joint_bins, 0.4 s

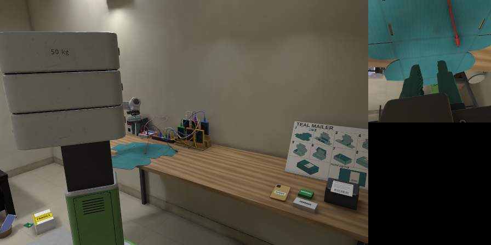R joints -12 80 97 89 -105 -94 -53, 638 -268 135, -45 10 -89, -40 -91 11, 24. Torso joints 399. Base. Camera -1078 -88 626, 92 -30 -25, -31 -95 -3

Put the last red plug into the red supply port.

160 103 141 96 102 122 105 64 128 128 128 128
